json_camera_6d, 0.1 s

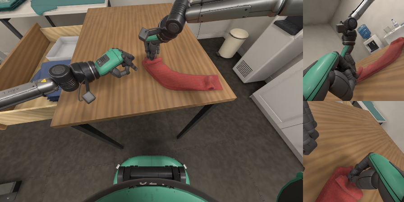R -3 -201 497, -2 49 87, -57 -72 40, 0, tips 14 47 123, 22 49 125, 7 50 126, -12 47 121, -28 49 110. L -68 -128 418, 58 1 81, -57 72 40, 0, tips 21 -44 81, 17 -48 125, 6 -44 74, -10 -40 66, -22 -39 60. Base. Head 0 46. Camera 1185, 0 -51 -86
{"right": {"position": [-0.003, -0.201, 0.497], "rotation": [-0.821, 0.489, -0.293, -0.570, -0.718, 0.399], "gripper": 0.000, "thumb": [0.014, 0.047, 0.123], "index": [0.022, 0.049, 0.125], "middle": [0.007, 0.050, 0.126], "ring": [-0.012, 0.047, 0.121], "little": [-0.028, 0.049, 0.110]}, "left": {"position": [-0.068, -0.128, 0.418], "rotation": [0.581, 0.695, -0.424, -0.567, 0.719, 0.401], "gripper": 0.000, "thumb": [0.021, -0.044, 0.081], "index": [0.017, -0.048, 0.125], "middle": [0.006, -0.044, 0.074], "ring": [-0.010, -0.040, 0.066], "little": [-0.022, -0.039, 0.060]}, "base": [0.000, 0.000, 0.000], "head": [0.001, 0.801]}

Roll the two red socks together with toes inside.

{"right": {"position": [0.000, -0.206, 0.486], "rotation": [-0.826, 0.483, -0.291, -0.560, -0.757, 0.335], "gripper": 0.000, "thumb": [0.021, 0.084, 0.100], "index": [0.018, 0.025, 0.112], "middle": [0.005, 0.037, 0.119], "ring": [-0.012, 0.047, 0.121], "little": [-0.028, 0.049, 0.110]}, "left": {"position": [-0.068, -0.128, 0.418], "rotation": [0.581, 0.695, -0.423, -0.567, 0.719, 0.401], "gripper": 0.000, "thumb": [0.021, -0.044, 0.081], "index": [0.018, -0.048, 0.125], "middle": [0.006, -0.043, 0.075], "ring": [-0.010, -0.040, 0.067], "little": [-0.022, -0.038, 0.060]}, "base": [0.000, 0.000, 0.000], "head": [0.001, 0.799]}
